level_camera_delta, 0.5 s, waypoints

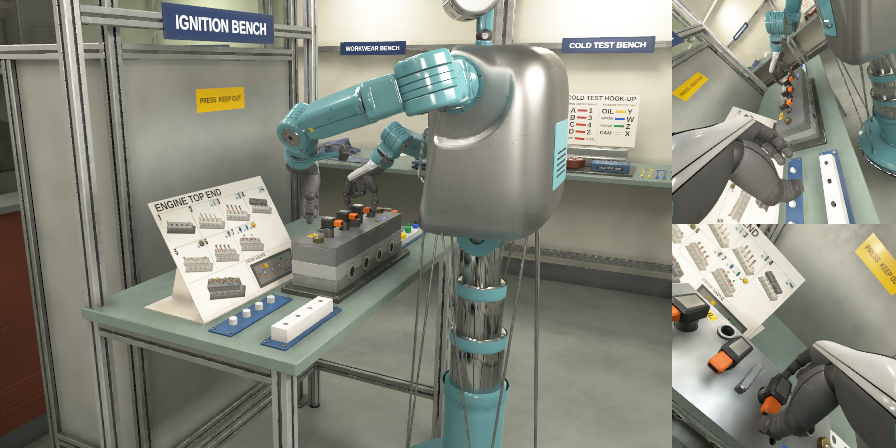R 70 388 1708, 3 100 1, -88 2 48, 41, tips 15 8 125, 15 83 126, 6 44 64. L -55 307 1274, 0 100 0, 3 0 -100, 32, tips 16 -23 124, 24 -70 125, 6 -70 125. Base. Camera 572, 0 25 97, 100 0 0

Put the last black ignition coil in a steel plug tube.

R501484501500500500504t500497500i500504500m500499510 L500500500500500500501t500500500i500500500m500499500 B500500500
